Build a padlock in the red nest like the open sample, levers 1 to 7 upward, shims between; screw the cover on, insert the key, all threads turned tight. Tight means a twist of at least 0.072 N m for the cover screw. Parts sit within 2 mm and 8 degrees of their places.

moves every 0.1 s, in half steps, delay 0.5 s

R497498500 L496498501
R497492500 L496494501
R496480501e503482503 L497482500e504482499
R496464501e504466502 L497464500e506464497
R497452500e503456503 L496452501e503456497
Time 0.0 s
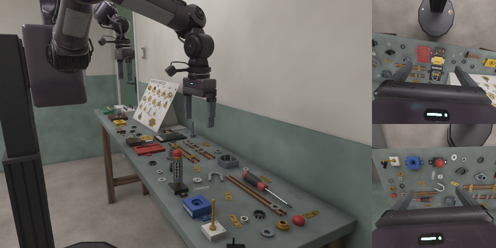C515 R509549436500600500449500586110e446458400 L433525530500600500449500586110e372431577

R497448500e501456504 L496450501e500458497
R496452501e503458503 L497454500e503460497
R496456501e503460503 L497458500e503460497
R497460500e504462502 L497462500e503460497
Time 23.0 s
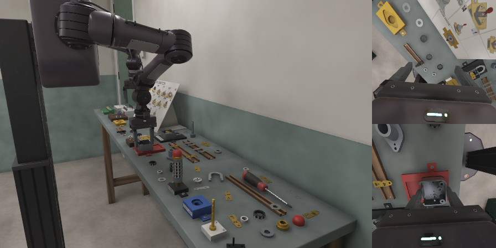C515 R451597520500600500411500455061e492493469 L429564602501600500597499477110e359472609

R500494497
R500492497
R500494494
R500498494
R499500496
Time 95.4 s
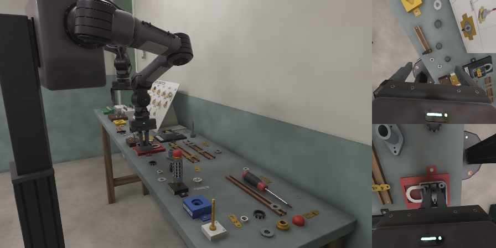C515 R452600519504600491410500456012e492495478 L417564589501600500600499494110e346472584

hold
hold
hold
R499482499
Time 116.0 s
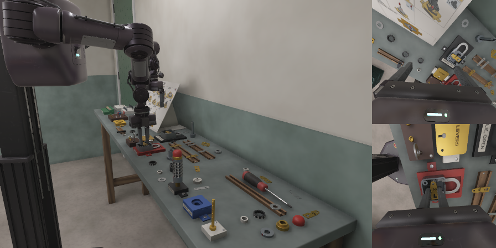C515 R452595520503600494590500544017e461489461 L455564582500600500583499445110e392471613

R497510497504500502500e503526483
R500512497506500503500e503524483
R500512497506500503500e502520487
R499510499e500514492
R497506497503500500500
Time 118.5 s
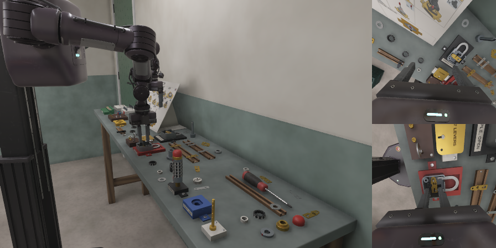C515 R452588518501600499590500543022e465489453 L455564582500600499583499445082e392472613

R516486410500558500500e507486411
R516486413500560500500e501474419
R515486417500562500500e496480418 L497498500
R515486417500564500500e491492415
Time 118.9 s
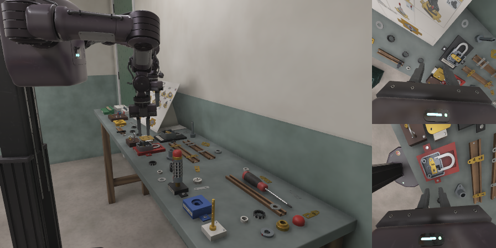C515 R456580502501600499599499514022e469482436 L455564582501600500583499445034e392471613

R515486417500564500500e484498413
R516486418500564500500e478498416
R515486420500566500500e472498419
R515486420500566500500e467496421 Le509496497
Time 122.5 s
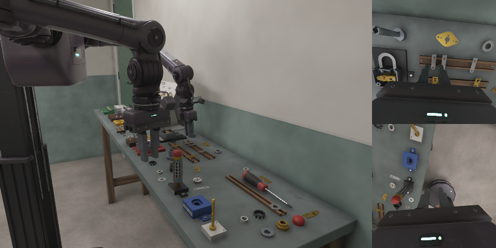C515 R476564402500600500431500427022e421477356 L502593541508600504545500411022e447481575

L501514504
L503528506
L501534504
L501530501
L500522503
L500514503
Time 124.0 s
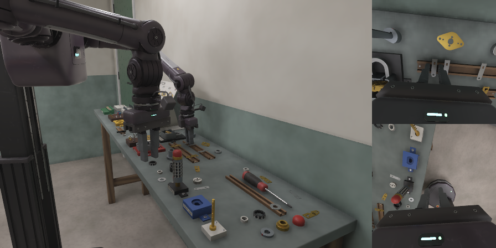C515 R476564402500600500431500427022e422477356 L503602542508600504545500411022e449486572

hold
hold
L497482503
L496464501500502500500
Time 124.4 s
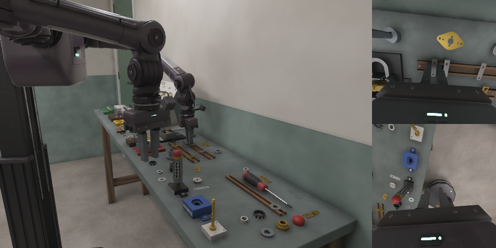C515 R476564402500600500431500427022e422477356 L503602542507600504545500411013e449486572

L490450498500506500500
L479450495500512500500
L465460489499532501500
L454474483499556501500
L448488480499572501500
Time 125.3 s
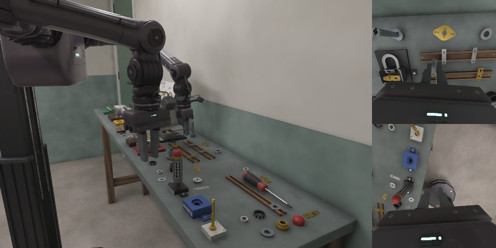C515 R476564402500600500431500427022e421477356 L498590540508600502527500404012e446478578

L447500479496584496500e484502521
L448500480497576494500e485510519
L447500479497564494500
L440498477497544497500
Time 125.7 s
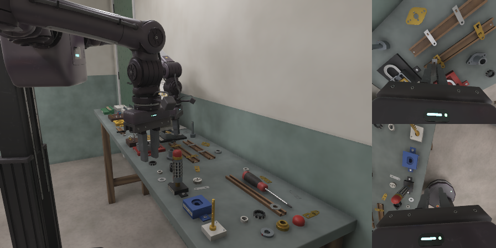C515 R476564402500600500431500427022e421477356 L485589534507600495459498409012e441477585

L436498476499524499500
L426500471
L419502470
L431510474500500500500
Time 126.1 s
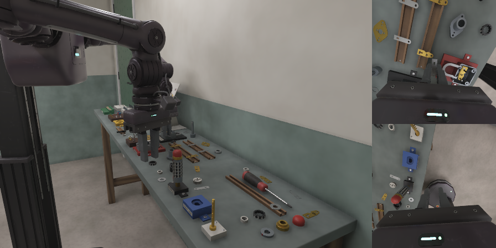C515 R476564402500600500431500427022e422477356 L474589529506599489416499446012e437478590

L450518482
L472520491
L490520498
hold
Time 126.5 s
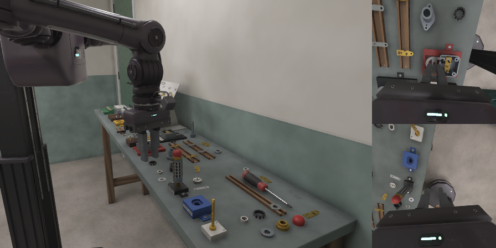C515 R476564402500600500431500427022e422477356 L458589523506599488411500455012e435479591

hold
hold
hold
L499500501
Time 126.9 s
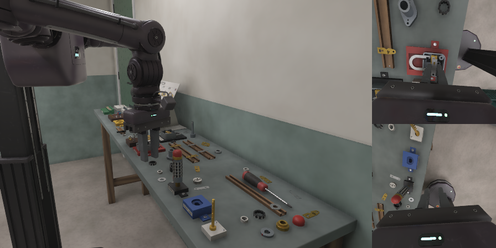C515 R476564402500600500431500427022e422477356 L451593520506599488411499455012e436482590

hold
hold
hold
hold
hold
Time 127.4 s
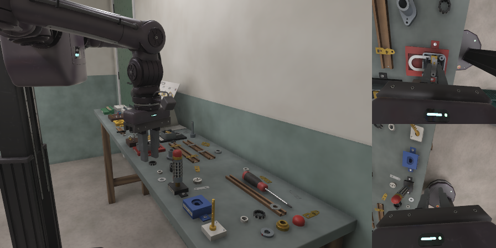C515 R476564402500600500431500427022e422477356 L452594520506599488411499455012e436483590

hold
L499506501
L497512500501502499500
L497512500
L500506500
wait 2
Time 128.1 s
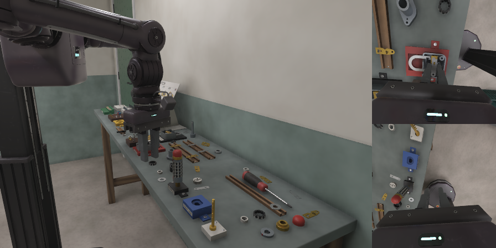C515 R476564402500600500431500427022e422477356 L452594520506599488411499455012e436483590

L500498500497500500500
L500492500496500498500
L500490503496500498500
hold
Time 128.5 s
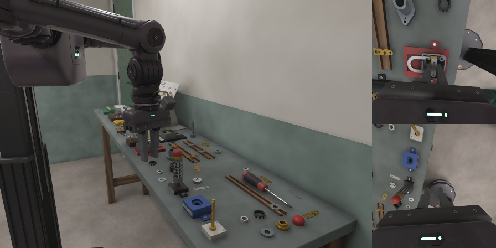C515 R476564402500600500431500427022e422477356 L451596520506599489410500456012e437484589

hold
hold
hold
hold
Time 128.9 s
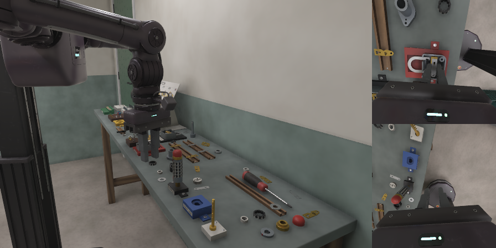C515 R476564402500600500431500427022e422477356 L452595520506599487410500456012e437484590

hold
L496504501499500499500
L497510503497500497500
L499508501
L499504501
L497502500
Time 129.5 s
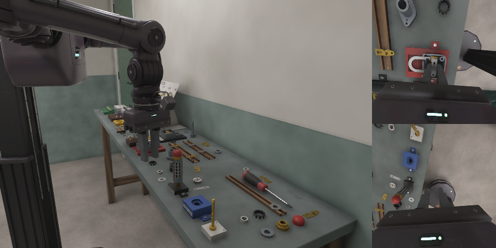C515 R476564402500600500431500427022e422477356 L452594520506599486410500456012e436483591

hold
hold
L499500501
hold
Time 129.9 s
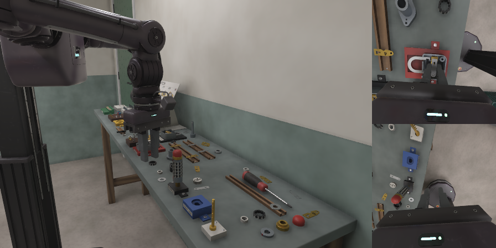C515 R476564402500600500431500427022e422477356 L452596520507599485410500456012e435484591

L499504501
L499508501503500503500
L499510501506500503500
L497508500506500503500
L497506500
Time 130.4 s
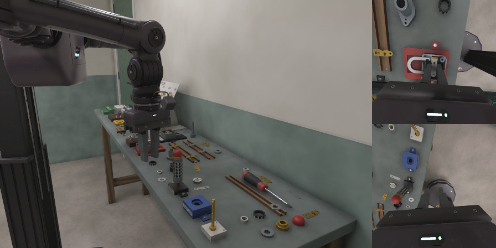C515 R476564402500600500431500427022e422477356 L452596520507599485410500456012e435485591

L499504501503500500500
hold
hold
L497498503500500500510
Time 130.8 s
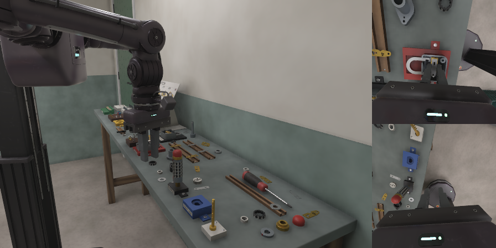C515 R476564402500600500431500427022e422477356 L452598520506599488410500456012e437486589

L497500503500500500506
hold
hold
hold
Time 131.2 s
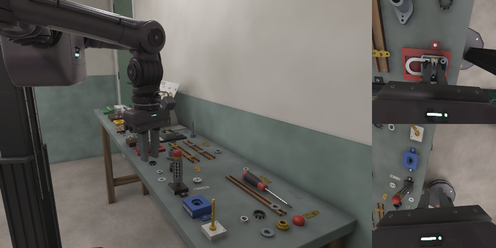C515 R476564402500600500431500427022e422477356 L452599520505599490410500456012e438486587

hold
hold
hold
hold
hold
L499498501
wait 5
L499480501
L499458501500498500508
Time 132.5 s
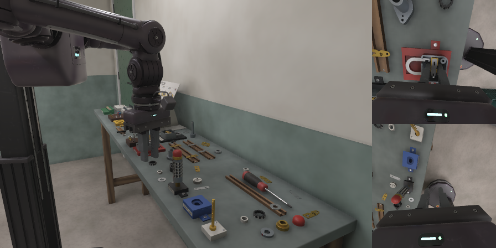C515 R476564402500600500431500427022e422477356 L452599520505599490410500456018e438486587

L506442497500496500500
L516436493499492501500
L536448485500478503500
L556466477501460504500
L571484471501446507500
L577496468501436507500
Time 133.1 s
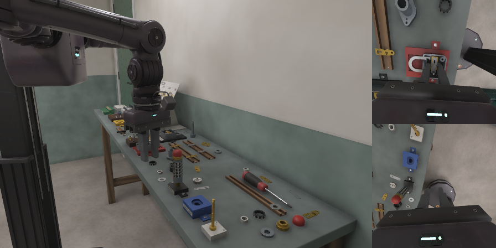C515 R476564402500600500431500427022e422477356 L452593520505599490411500455018e438484588

L576500469501430507500
L571498471501428507500
L570498472503428506500
L570498472504428504500
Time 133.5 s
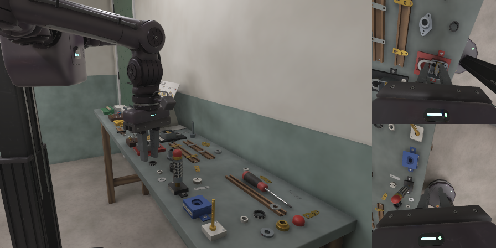C515 R476564402500600500431500427022e422477356 L464583515504600491427497432026e442479584

L571498471504428504500
L573500469503430503500
L570506472503438503500
L561516478504450502500
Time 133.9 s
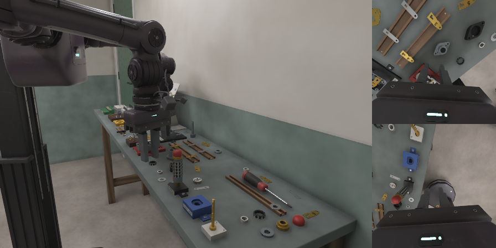C515 R476564402500600500431500427022e422477356 L479583509502600494467496406026e448483575

L541528486503462500500
L521538493501474499500
L508534500
L500522503
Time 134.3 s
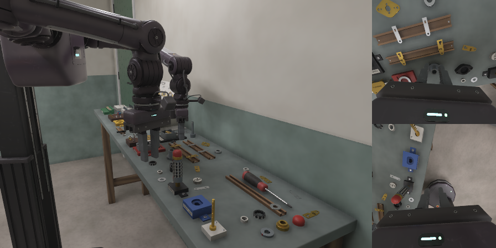C515 R476564402500600500431500427022e422477356 L498584501500600498525498403026e454488556

L497510503499500499500
hold
hold
hold
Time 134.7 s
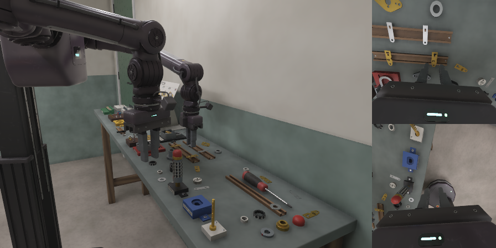C515 R476564402500600500431500427022e422477356 L504591498500600500545500411026e455493546

L500514503
L500528503500498500500
L497534503
L497532503
L499522501
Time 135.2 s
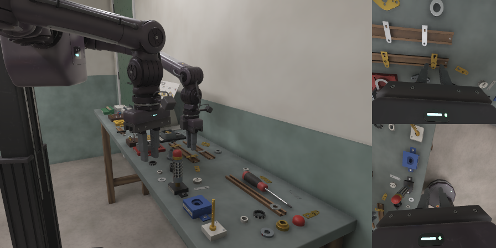C515 R476564402500600500431500427022e422477356 L504593498500600500545499411026e455494546

L497512503
L496504501
hold
hold
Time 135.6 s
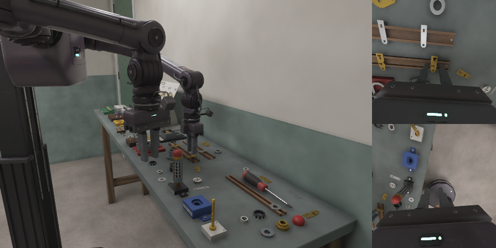C515 R476564402500600500431500427022e422477356 L505598498500600500545500411026e455497543

L496500501500500500487
hold
hold
hold
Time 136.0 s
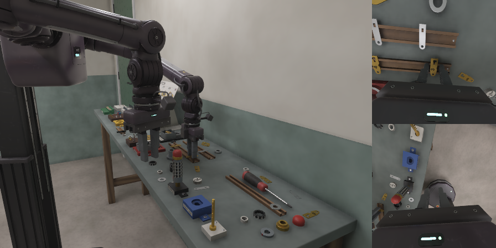C515 R476564402500600500431500427022e422477356 L505601498500600500546500411026e454499542

hold
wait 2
L499500501500500500495
hold
hold
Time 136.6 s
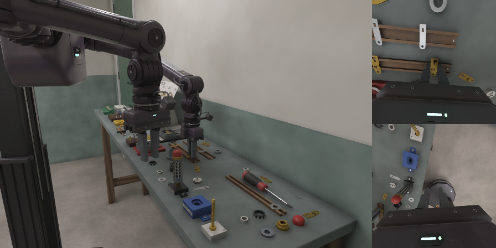C515 R476564402500600500431500427022e422477356 L505601498500600500546500411017e454499542

hold
L496482501
L494460503
L490440507500502500500e508464523
L479436509500508500500e505458534
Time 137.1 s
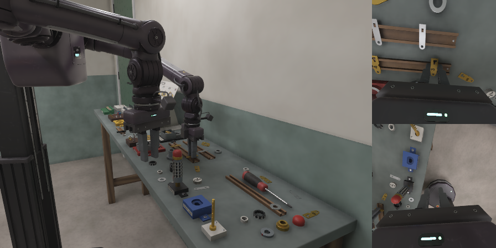C515 R476564402500600500431500427022e422477356 L505601498500600500546500411017e454499541

L459448517500522500500
L440466524499538501500
L427484531497554500500
L420494535499564499500
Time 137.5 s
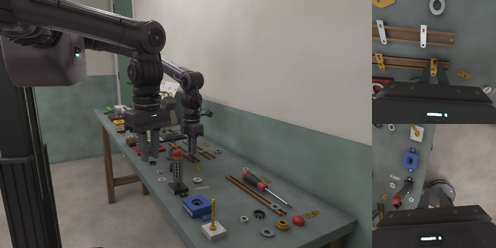C515 R476564402500600500431500427022e422477356 L504594498500600500545500411017e455495546

L420498535499568499500
L423498532499572499500
L424500531499574499500
L424500531499572499500
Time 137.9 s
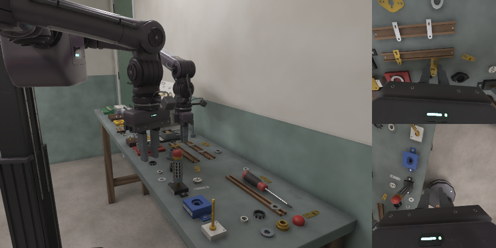C515 R476564402500600500431500427022e421477356 L495586502501600499525499403017e454489556

L423500532500572497500
L423500532499570496500e476478536
L424504531499562499500
L433510528499552499500
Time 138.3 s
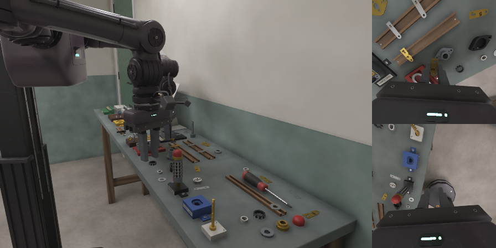C515 R476564402500600500431500427022e422477356 L478586509502600498471498404017e450485570

L450522523500538497500
L469532513501526499500
L484532507500514500500
L496522501
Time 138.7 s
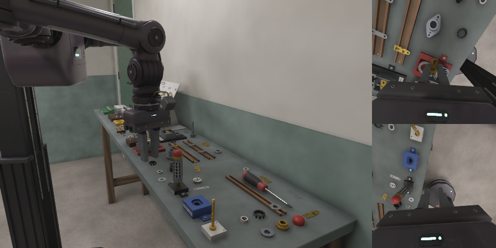C515 R476564402500600500431500427022e422477356 L459586517502600496422499437017e443480582

L499510501
hold
hold
hold
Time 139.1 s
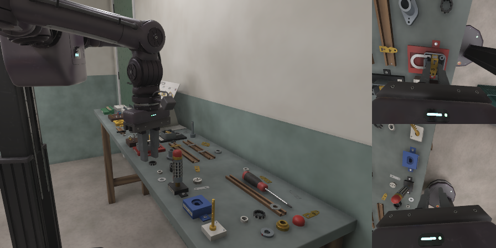C515 R476564402500600500431500427022e422477356 L452592520502600496411500455017e441482585

hold
hold
hold
hold
hold
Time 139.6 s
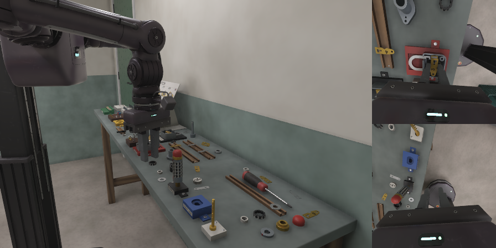C515 R476564402500600500431500427022e422477356 L452594520503600495411500455017e441483585

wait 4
L497506503
L497512503501502501500
L499510501
L499506501
hold
hold
hold
L499504501503500500500
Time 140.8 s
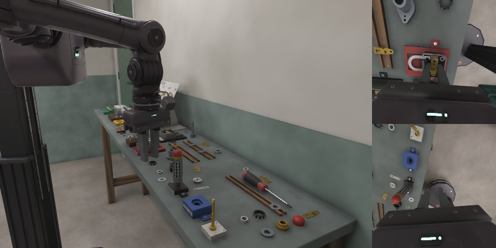C515 R476564402500600500431500427022e422477356 L452595520502600496410500456017e442484584

L499508501504500502500
L497510500506500503500
L497510500506500503500
L499508501
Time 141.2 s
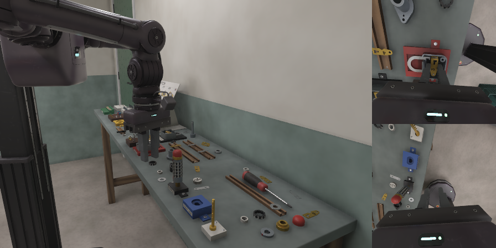C515 R476564402500600500431500427022e422477356 L452596520502600496410500456017e442484584

hold
L497502503
hold
L499500501
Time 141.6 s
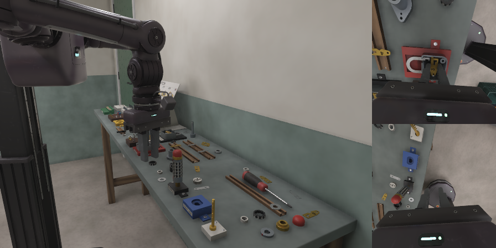C515 R476564402500600500431500427022e422477356 L452598520500600500410500456017e443486581

hold
hold
hold
hold
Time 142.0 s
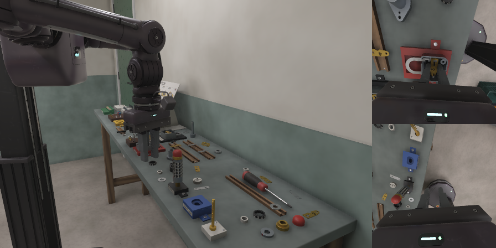C515 R476564402500600500431500427022e422477356 L452599520500600500410500456017e444486580

L499500501
hold
hold
L499500501501500499510
L499500501501500499506
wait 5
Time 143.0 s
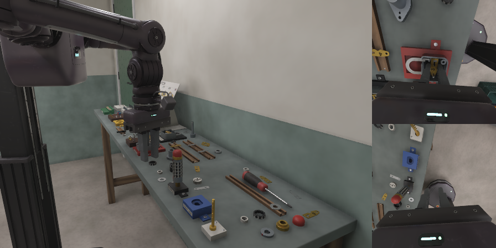C515 R476564402500600500431500427022e422477356 L452599520500600501410501456017e444486580

hold
L497482500
L499462501
L507444502500498500500
L514436500500494500500
L535446497500482500500
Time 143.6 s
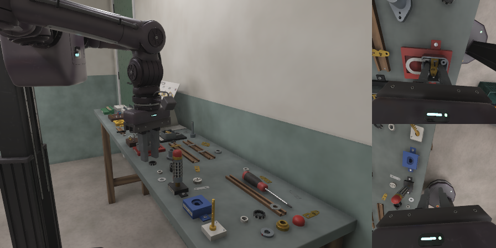C515 R476564402500600500431500427022e422477356 L452599520500600501410501456023e444487580

L558464494500468500500
L575482492500456497500
L584494492502446496500e521500469
L584500492502440496500
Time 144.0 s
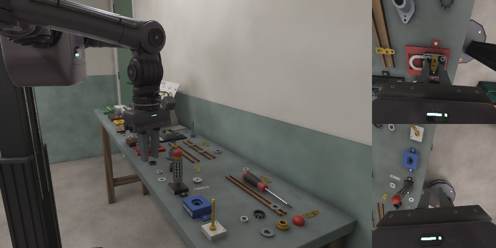C515 R476564402500600500431500427022e422477356 L453592520500600501410501456023e444482581

L582498494500436494500
L578498495497434494500
L577498493497434494500
L579498494500434494500
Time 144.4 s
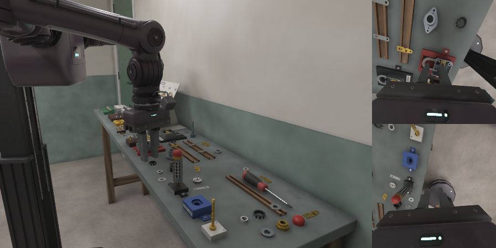C515 R476564402500600500431500427022e422477356 L465583518501600501423501436023e445479580

L581500492500436494500
L581500492497438494500
L579500494497442494500
L572506495497452494500
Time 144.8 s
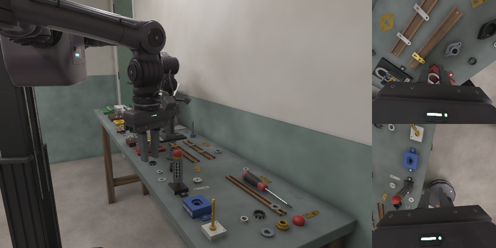C515 R476564402500600500431500427022e422477356 L486583516503600502468503405023e450482571

L558518494497460494500
L540530498499472496500
L520538501500482497500
L504532502500490497500
